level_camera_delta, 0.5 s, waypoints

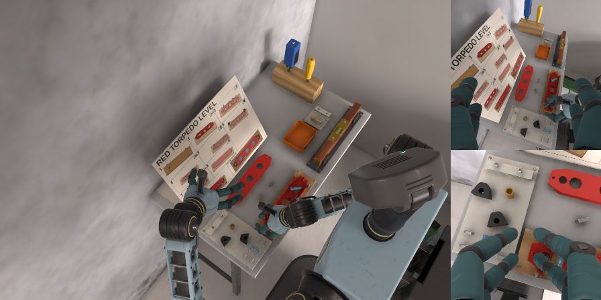R 85 1331 455, -44 88 17, 37 0 93, 18, tips 19 -17 132, 19 17 131, -19 17 131, -19 -17 131. L -57 1024 455, 32 63 70, 93 -9 -35, 112, tips 19 66 131, 19 -66 131, -19 -66 131, -19 66 131. Base. Camera 2204, -3 88 48, 100 3 0

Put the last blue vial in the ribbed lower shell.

R457510438501531501501t500501500i500501500m500500500r500500500 L499500499500500500500 B500500500
